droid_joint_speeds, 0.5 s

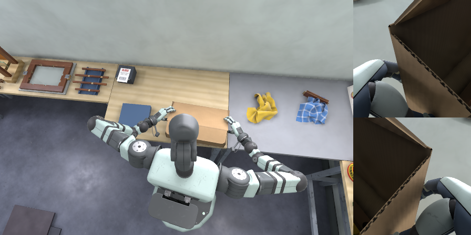R joints 53 70 74 115 -30 -4 -108, 441 -149 141, 38 59 -71, 65 38 66, 67, tips 13 -1 105, 19 78 105, 6 79 105, -8 33 56. L joints 66 74 47 120 -49 0 -110, 413 197 139, 47 -51 -71, -70 27 -66, 57, tips 11 -5 104, 21 -76 105, 5 -73 105, -8 -34 55. Torso joints 777. Base. Camera -83 -48 1397, 36 15 -92, 29 -95 -4

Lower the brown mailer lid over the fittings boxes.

[0.02, 0.02, 0.00, 0.00, 0.02, -0.02, 0.02, 0.20, 0.000, 0.000, 0.000, 0.002, 0.000, 0.000, 0.000, 0.000, 0.000, 0.000, 0.000, 0.000, 0.03, 0.05, -0.01, 0.01, 0.03, -0.03, 0.01, 0.31, 0.000, 0.000, 0.000, 0.000, 0.000, 0.000, 0.000, 0.000, 0.000, 0.000, 0.000, 0.000, 0.000, 0.000, 0.000, 0.000]
